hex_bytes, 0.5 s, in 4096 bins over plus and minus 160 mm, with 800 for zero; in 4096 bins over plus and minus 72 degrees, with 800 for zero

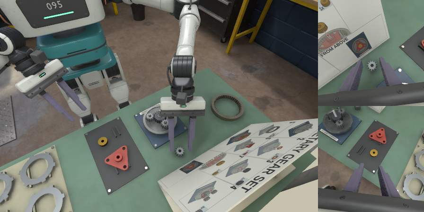R -288 472 325, 42 86 -28, -55 0 -84, 40. L 61 538 229, 0 84 -54, -100 0 0, 48. Camera 591, -2 81 59, 100 2 0

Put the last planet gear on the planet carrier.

800800800800800800AF47678008F87FB7FD8019F4
